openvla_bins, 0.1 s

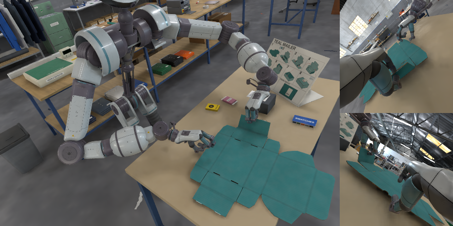R 191 181 1098, 70 67 24, 61 -40 -68, 30, tips 24 23 135, 24 93 136, 9 55 93. L 437 50 1155, 12 92 38, 66 -35 66, 0, tips 27 -45 134, 28 -67 135, 9 -56 79. Base. Camera 1673, -17 -78 -60

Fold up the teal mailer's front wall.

125 131 127 130 126 130 66 128 128 128 128 128 128 128 128 128 129 128 129 128 128 128 0 128 129 127 128 128 128 128 128 128 128 128 128
